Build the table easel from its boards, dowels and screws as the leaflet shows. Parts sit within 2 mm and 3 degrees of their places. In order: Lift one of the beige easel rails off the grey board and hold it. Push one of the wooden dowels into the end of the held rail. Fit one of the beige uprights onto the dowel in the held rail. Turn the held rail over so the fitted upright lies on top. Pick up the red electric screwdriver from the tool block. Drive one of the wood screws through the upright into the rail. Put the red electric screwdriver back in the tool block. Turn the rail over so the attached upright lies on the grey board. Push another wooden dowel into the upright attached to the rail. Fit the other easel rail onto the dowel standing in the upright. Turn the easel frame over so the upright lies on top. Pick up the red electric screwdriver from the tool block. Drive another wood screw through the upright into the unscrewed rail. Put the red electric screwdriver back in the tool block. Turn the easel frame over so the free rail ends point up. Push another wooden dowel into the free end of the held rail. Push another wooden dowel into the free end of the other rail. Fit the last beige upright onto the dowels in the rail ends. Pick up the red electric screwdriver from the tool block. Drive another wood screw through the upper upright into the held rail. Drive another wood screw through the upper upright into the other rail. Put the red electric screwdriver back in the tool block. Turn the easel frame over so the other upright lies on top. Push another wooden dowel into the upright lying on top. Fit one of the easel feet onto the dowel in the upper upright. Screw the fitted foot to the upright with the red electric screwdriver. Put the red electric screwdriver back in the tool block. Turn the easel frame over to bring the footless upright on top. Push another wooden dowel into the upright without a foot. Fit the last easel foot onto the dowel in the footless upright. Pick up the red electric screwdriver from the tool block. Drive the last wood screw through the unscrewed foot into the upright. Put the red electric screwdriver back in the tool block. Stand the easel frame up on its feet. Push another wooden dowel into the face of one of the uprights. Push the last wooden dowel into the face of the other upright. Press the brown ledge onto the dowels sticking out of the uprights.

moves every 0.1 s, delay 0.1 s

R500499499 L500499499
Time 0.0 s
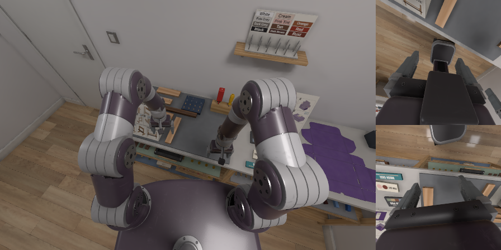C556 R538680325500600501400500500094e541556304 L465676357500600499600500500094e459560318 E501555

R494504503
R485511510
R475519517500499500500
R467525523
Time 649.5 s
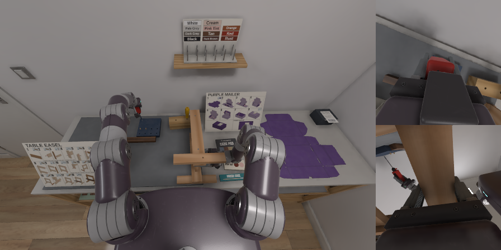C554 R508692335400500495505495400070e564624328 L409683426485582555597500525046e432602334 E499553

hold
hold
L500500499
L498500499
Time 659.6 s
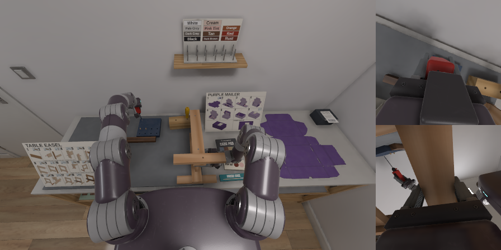C554 R508692335400500495505495400070e564624327 L409683425486582555597500525046e432602334 E499553

L501498502
L500498502
L498499501
L497499500
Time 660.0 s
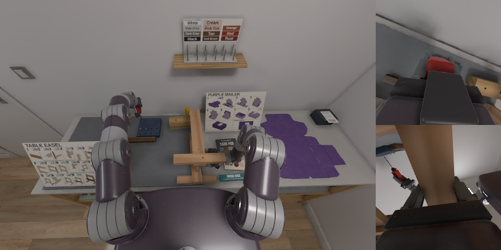C554 R508692335400500495505495400070e564624327 L410683426486583554597500525046e432603334 E499553

L497499499
L497499497
L499499497
L501500497
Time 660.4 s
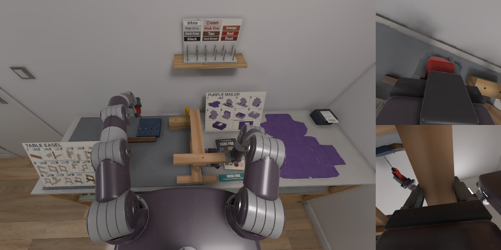C554 R508692335400500495505495400070e564624327 L409683426487582555597499525046e431603334 E499553

hold
L501500499
hold
hold
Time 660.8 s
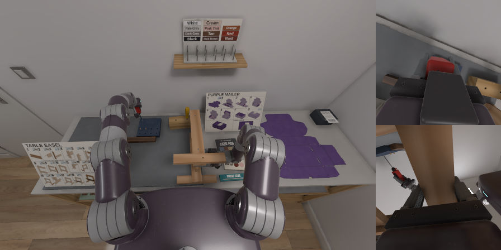C554 R508692335400500495505495400070e564624328 L409683426486582555597500525046e432603334 E499553

hold
L500499499
L501497499
L501492498
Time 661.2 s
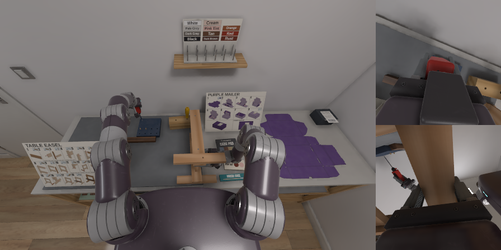C554 R508692335400500495505495400070e564624327 L409683426486582555597500525046e432602334 E499553

L500487498
L500484499
L500485499
L500487499
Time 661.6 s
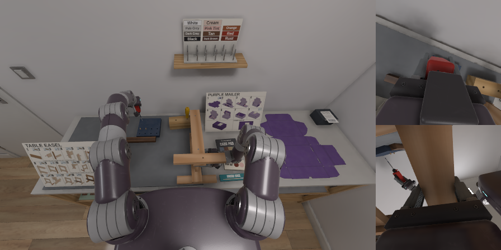C554 R508692335400500495505495400070e564624327 L409679426486582555597500525046e432598333 E499553

L500491498
L500493498
hold
hold
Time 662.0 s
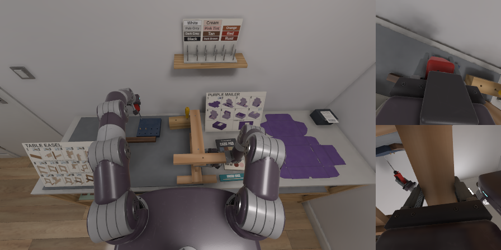C554 R508692334400500495505495400070e564624327 L409676426486582555597500525046e432597333 E499553

hold
hold
hold
hold
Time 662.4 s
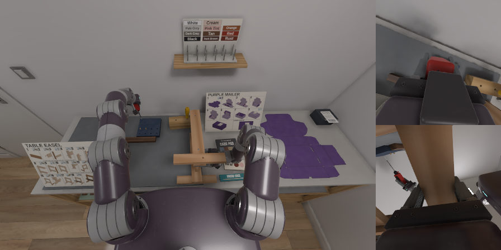C554 R508692334400500495505495400070e564624327 L409676426486582555597500525046e432597333 E499553

hold
hold
L502485497
L505472494500501500500
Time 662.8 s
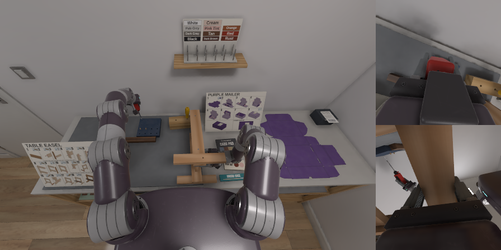C554 R508692334400500495505495400070e564624327 L409676426486583555597500525046e432595333 E499553

L515464486499504500500
L524464477499507500500
L528463473498509500500
L529464473498510499500
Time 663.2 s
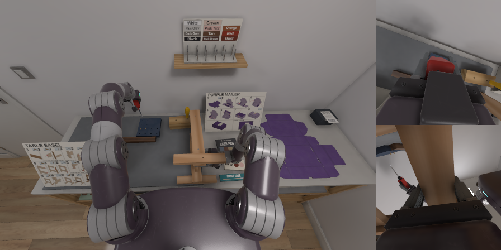C554 R508692335400500495505495400070e564624327 L416661419490582556598500518046e436576326 E499553

L530464473498510499500
L529465472498509500500
L528465472498509500500
L529465472497510500500
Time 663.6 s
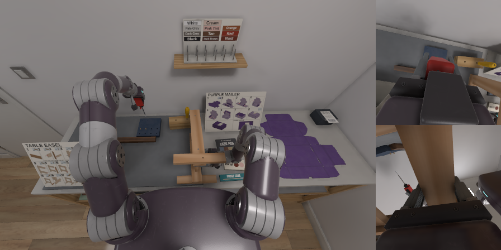C554 R508692335400500495505495400070e564624327 L429645408498584555600500504046e442559315 E499553

L529465473498510500500
L529465473498509499500
L529464472498509499500
L529464472498510500500
